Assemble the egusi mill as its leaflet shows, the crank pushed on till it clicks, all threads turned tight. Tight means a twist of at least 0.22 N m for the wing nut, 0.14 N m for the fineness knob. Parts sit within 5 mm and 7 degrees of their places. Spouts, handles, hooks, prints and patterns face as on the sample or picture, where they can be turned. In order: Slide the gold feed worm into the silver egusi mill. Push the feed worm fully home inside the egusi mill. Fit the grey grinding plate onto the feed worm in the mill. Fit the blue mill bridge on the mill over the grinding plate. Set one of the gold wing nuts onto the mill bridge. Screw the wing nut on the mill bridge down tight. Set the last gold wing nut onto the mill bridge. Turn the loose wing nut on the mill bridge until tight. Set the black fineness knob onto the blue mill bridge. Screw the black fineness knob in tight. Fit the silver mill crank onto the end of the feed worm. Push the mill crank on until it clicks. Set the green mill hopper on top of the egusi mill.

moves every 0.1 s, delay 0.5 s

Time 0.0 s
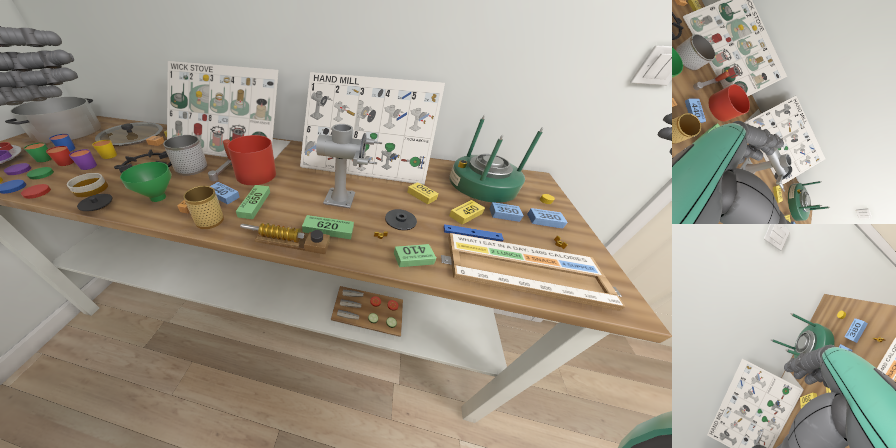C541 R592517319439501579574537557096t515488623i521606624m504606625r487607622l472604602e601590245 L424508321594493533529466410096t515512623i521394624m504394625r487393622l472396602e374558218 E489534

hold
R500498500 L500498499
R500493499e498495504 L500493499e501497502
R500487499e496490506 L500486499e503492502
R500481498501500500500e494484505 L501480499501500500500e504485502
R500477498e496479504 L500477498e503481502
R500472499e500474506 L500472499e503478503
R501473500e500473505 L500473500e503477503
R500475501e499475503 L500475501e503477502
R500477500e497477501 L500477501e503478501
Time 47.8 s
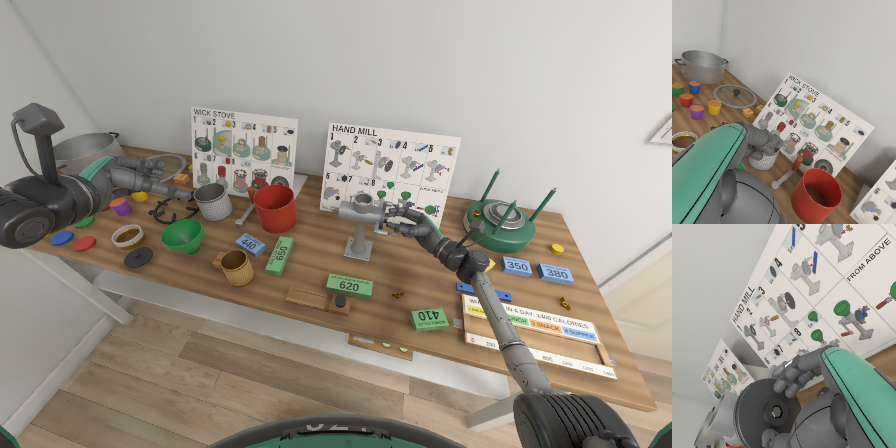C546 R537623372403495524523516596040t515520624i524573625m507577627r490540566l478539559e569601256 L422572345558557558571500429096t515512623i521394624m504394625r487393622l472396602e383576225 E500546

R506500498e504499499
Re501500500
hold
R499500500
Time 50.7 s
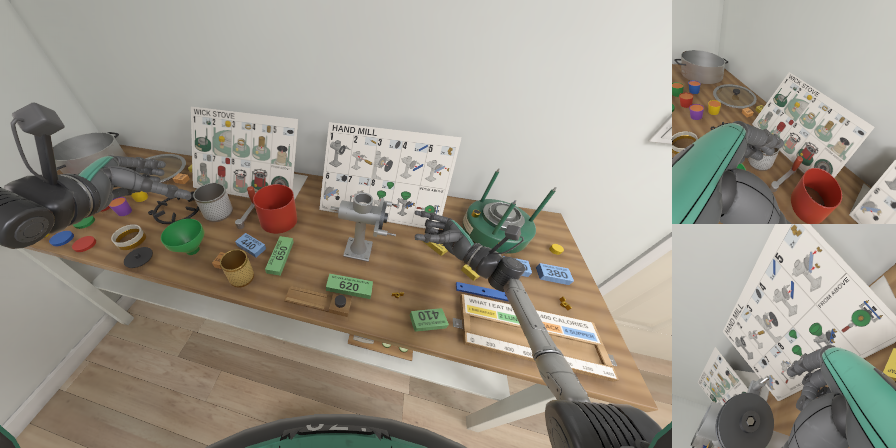C546 R554623367403497525524516596061t515496624i515600625m506544575r490540566l478539559e577600253 L422572344558557558571500429096t515512623i521394624m504394625r487393622l472396602e383576225 E500546

R510507488492503483500t500503498i500497498
R510507487492503483500
R510507488493502483500t500504499i500497499m500500499r500500499
R510507488493502483500t500501500i500498500r499500500e523482494
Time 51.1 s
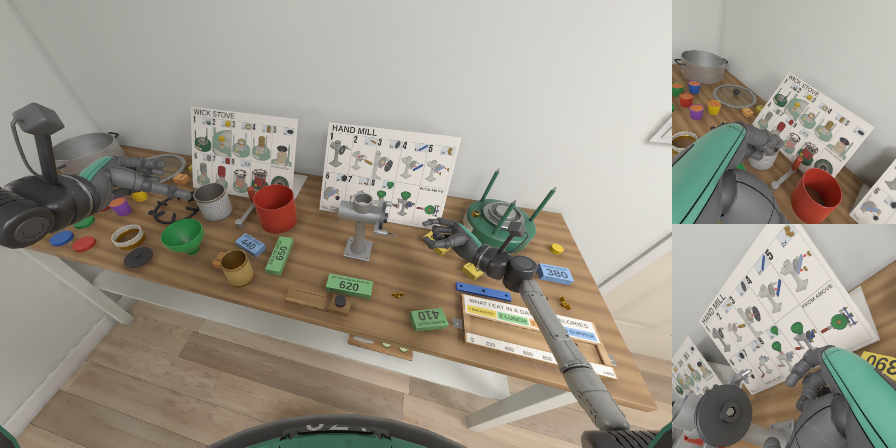C546 R558626363405517527530519593035t516513612i516582615m506544575r490540566l478539559e585599245 L422572345558557558571500429096t515512623i521394624m504394625r487393622l472396602e383576225 E500546

R510507488492502483500t500502500i500498500
R510507488492503483500t501506499i501494498m500500497r500500498l501500498
R510507489492503483500t500499500i500499500m500499500r501500500l501500500
R510507489493503483500t501504499i501496499m500500499r500500499l501500499
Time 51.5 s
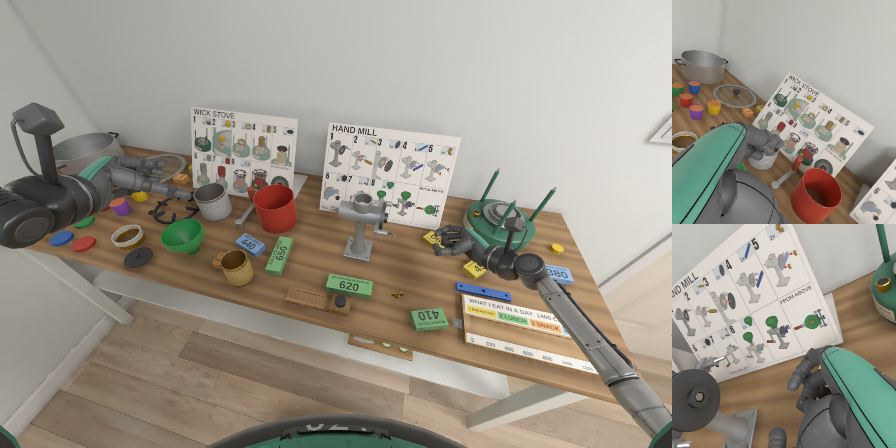C546 R562630359414542528539520590026t516519606i516575608m506544575r490540566l478539559e597593239 L422572345558557558571500429096t515512623i521394624m504394625r487393622l472396602e383576225 E500546

R510508489493503483500t500498501i500503502m500500502r500500501l500500501
R509508489492503483500
R509508489492502483500i499503501
R509508489492502482500
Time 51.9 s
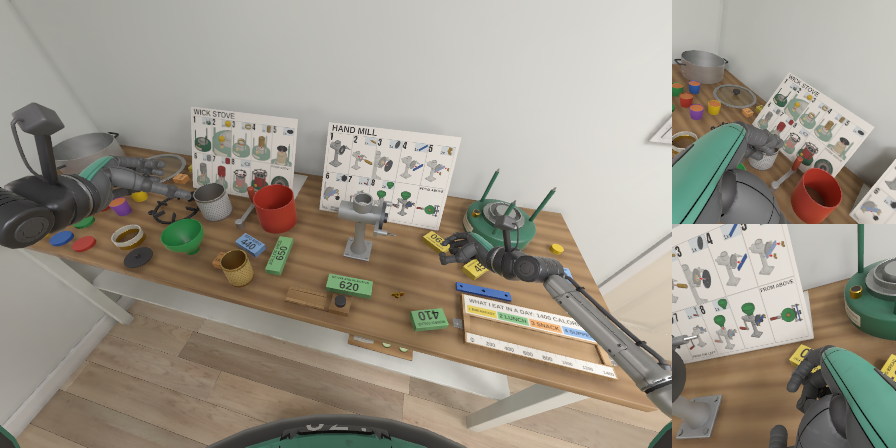C546 R567633354427563525547519586021t516522606i517571607m506544573r490540566l478539559e604587237 L422572345558557558571500429096t515512623i521394624m504394625r487393622l472396602e383576225 E500546

R509508489492503482500
R508508489493503483500
R509509489493502483500
R509509489492502483500
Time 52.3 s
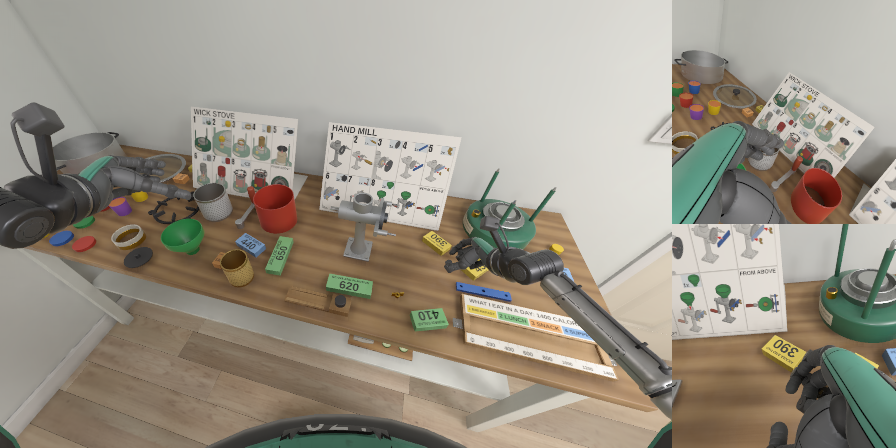C546 R572637349445581521555516582020t517523606i517571608m506544574r490540566l479539559e604587235 L422572345558557558571500429096t515512623i521394624m504394625r487393622l472396602e383576225 E500546

R509508490492503483500
R508508490493503484500
R507507491494502487500
R505506494495501490500
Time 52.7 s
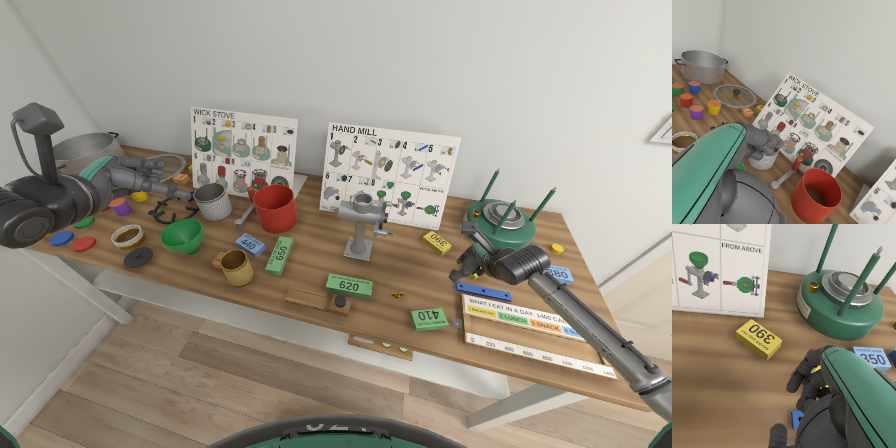C546 R576641344467593514561510578021t517522607i517572608m506544574r490540566l479539559e603588236 L422572345558557558571500429096t515512623i521394624m504394625r487393622l472396602e383576225 E500546

R503504496497501493500
hold
hold
hold
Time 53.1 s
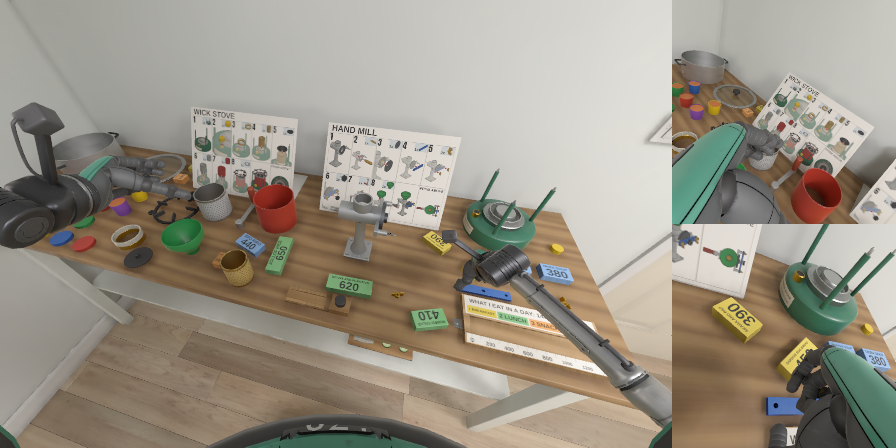C546 R580644340487599506565504576021t517522607i517572608m506544574r490540566l479539559e601589239 L422572345558557558571500429096t515512623i521394624m504394625r487393622l472396602e383576225 E500546

R501507501
R501516502
R501525502499499500500
R501528502e494504504
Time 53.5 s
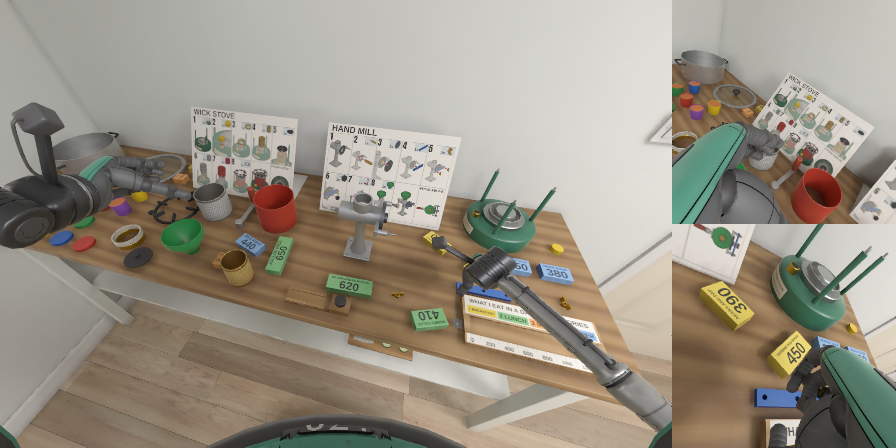C546 R583646338500600500567500574021t517522607i517572608m506544574r490540566l479539559e600590240 L422572345558557558571500429096t515512623i521394624m504394625r487393622l472396602e383576225 E500546

R501525501
R501517500
R500508500
hold
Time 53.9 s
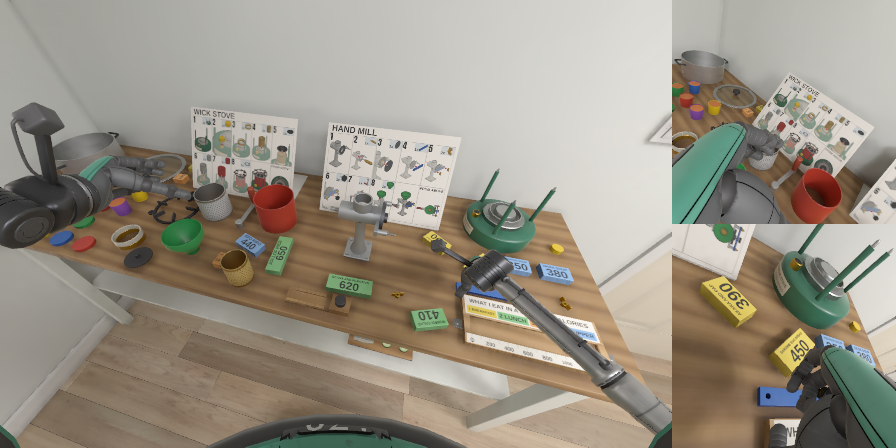C546 R583649338500600500567500574021t517522607i517572608m506544574r490540566l479539559e599590241 L422572345558557558571500429096t515512623i521394624m504394625r487393622l472396602e383576225 E500546

hold
hold
hold
hold
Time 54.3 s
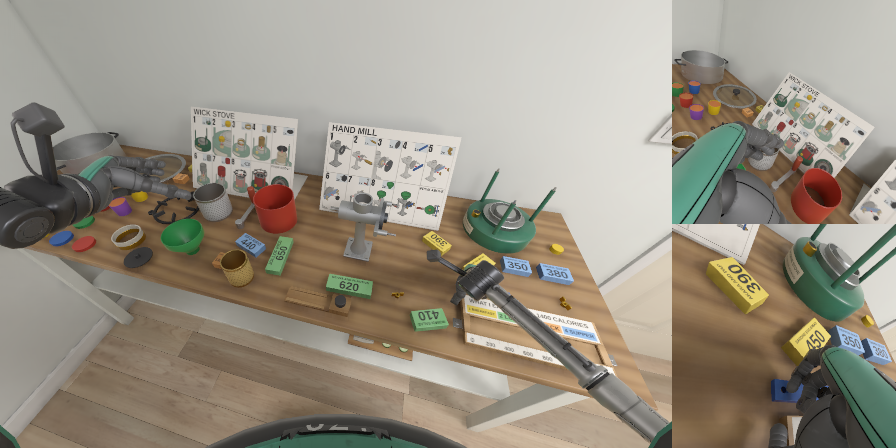C546 R583659339500600499566501575021t517522607i517572608m506544574r490540566l479539559e597592242 L422572344558558558571500429096t515512623i521394624m504394625r487393622l472396602e383576225 E500546

R501500500
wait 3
R500501499500500499500
R500502499
R499504499
R500505500
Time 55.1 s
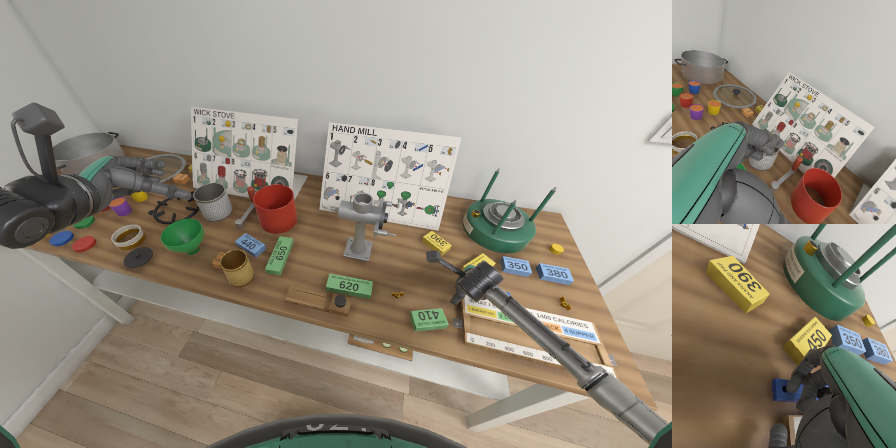C546 R583659339500600500566501575021t517522607i517572608m506544574r490540566l479539559e597592242 L422572345558557558571500429096t515512623i521394624m504394625r487393622l472396602e383576225 E500546

R500505500501501500500
R500500500500500500500
Ri500501501
Ri500501501
hold
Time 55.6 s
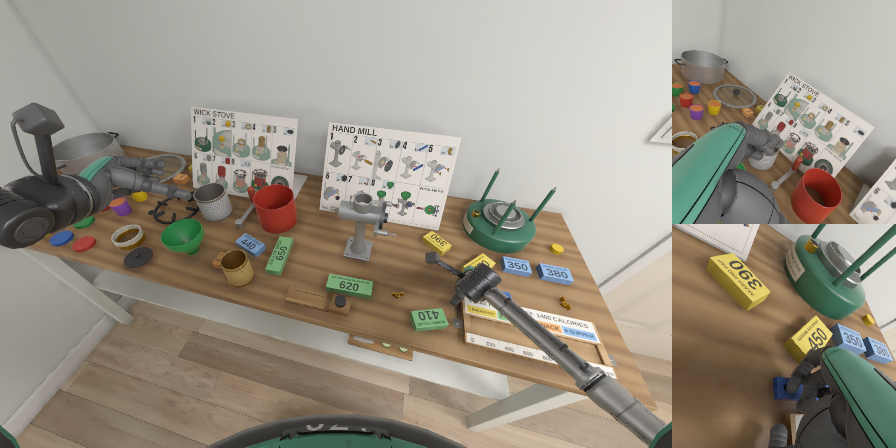C546 R583661338500600500566500575021t517522607i517572608m506544574r490540566l479539559e596592242 L422572345558557558571500429096t515512623i521394624m504394625r487393622l472396602e383576225 E500546

hold
hold
hold
R501501500
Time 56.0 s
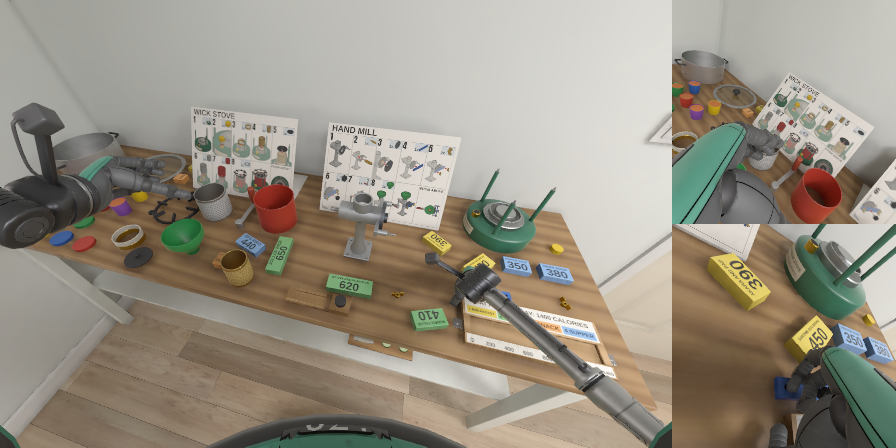C546 R583661339500600500567500575021t517522607i517572607m506544574r490540566l479539559e596593242 L422572345558557558571500429096t515512623i521394624m504394625r487393622l472396602e383576225 E500546

R500502501
R494502502
R488501503
R483501504i499501501
R481501505
R480501505
R480501505500500500500
R480501505
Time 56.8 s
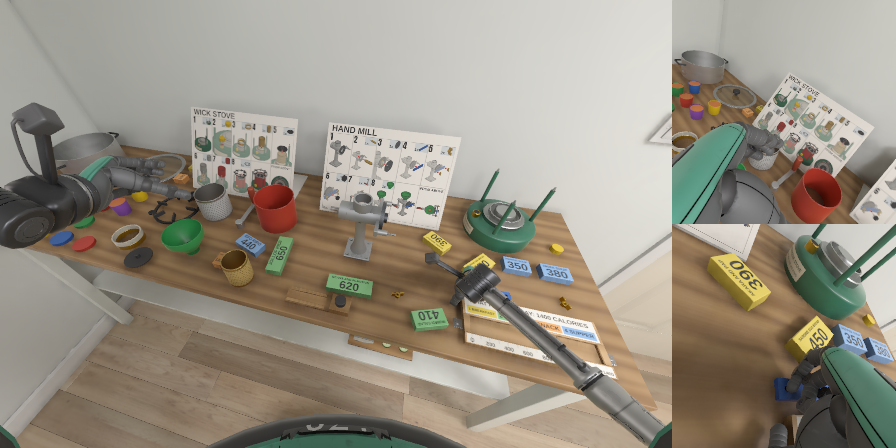C546 R583661339501600500567500575021t517522607i517572607m506544574r490540566l479539559e596593242 L422572345558557558571500429096t515512623i521394624m504394625r487393622l472396602e383576225 E500546

R480501505
R481501504
R480501504
R481501505
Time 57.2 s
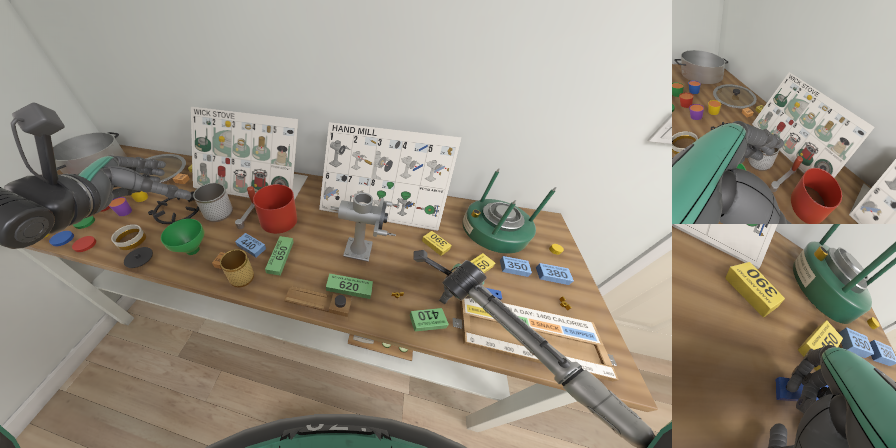C546 R577661340501600500567500575021t517522607i516573608m506544574r490540566l479539559e592595244 L422572345558557558571500429096t515512623i521394624m504394625r487393622l472396602e383576225 E500546

R481501505
R482501505
R483501504
R489501502i500499500
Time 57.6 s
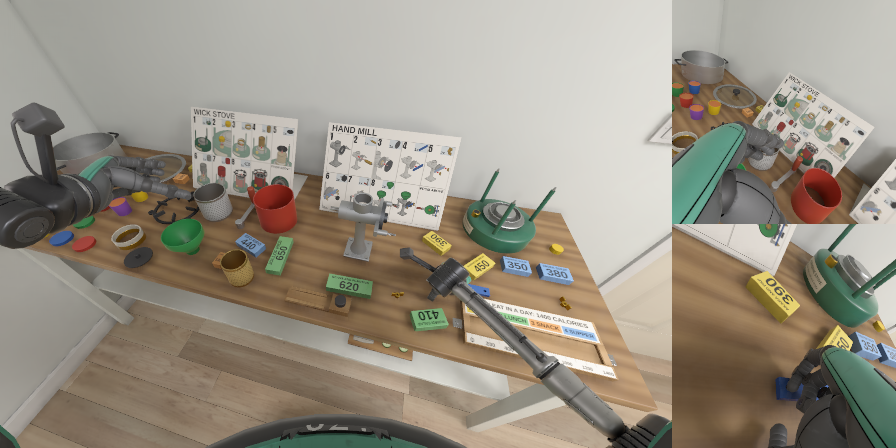C546 R569661343501600500567499574021t517522607i516573608m506544574r490540566l479539559e587597247 L422572345558557558571500429096t515512623i521394624m504394625r487393622l472396602e383576225 E500546

hold
hold
hold
R500494500
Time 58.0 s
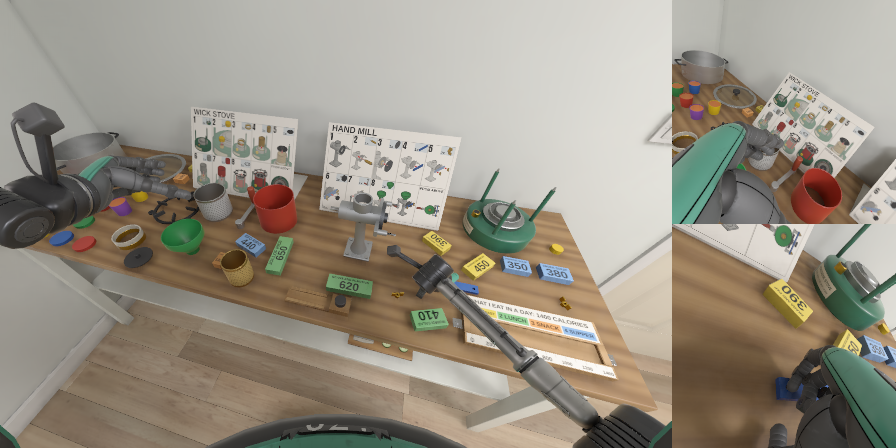C546 R562661344501600500567499574022t517522607i516573608m506544574r490540566l479539559e583599250 L422572345558557558571500429096t515512623i521394624m504394625r487393622l472396602e383576225 E500546

R501487500
R507482501500495500500e515493499
R514484501500490500500
R520489501500486501500
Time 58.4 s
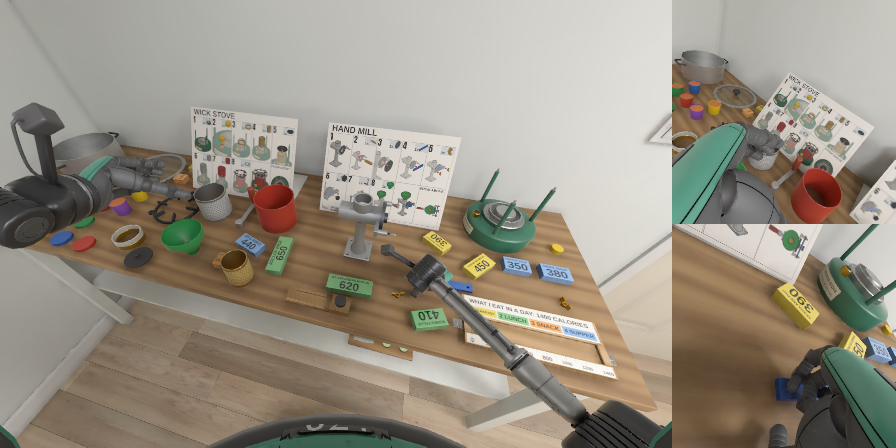C546 R559661345501600500567499574021t517522607i517572607m506544574r490540566l479539559e581599250 L422572345558557558571500429096t515512623i521394624m504394625r487393622l472396602e383576225 E500546

R523495501500484501500
R525498501500482501500
R525497502501482500500
R522496502501484500500
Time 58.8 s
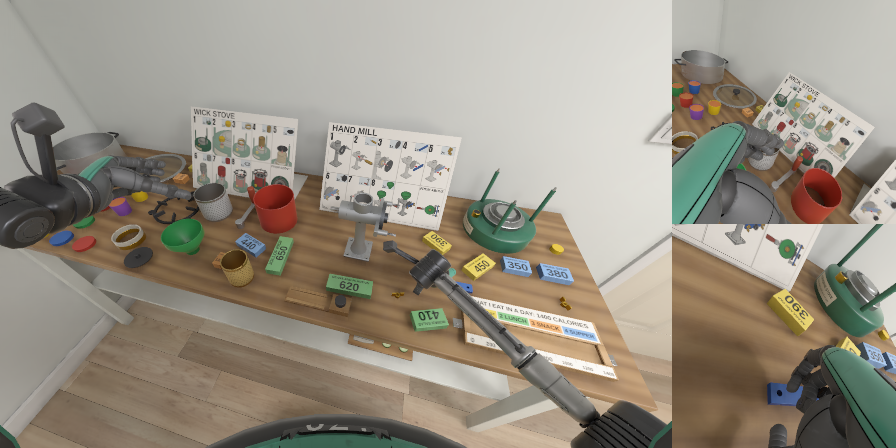C546 R561656345501600500564499577021t517522607i517572608m506544574r490540566l479539559e583598250 L422572345558557558571500429096t515512623i521394624m504394625r487393622l472396602e383576225 E500546

R519497501500486500500
R515499501500489501500
R511499501500492501500
R505499500
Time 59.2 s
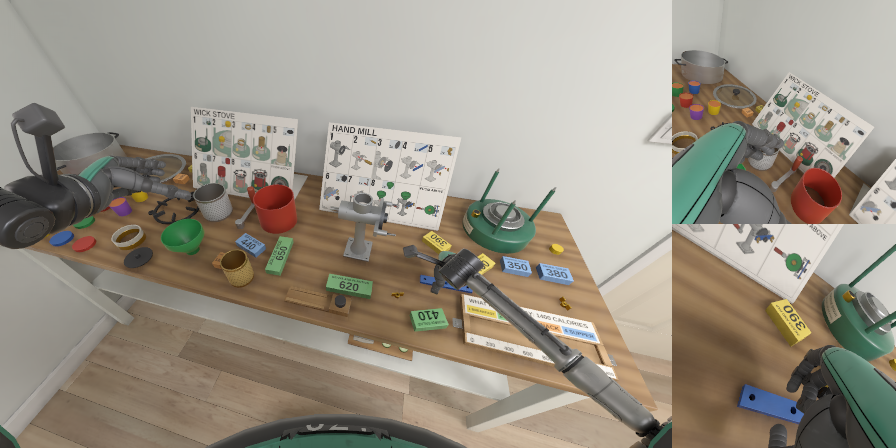C546 R570654346500600500545500590021t517522607i517572608m506544574r490540566l479539559e594593247 L422572345558557558571500429096t515512623i521394624m504394625r487393622l472396602e383576225 E500546

R502499500
hold
hold
hold
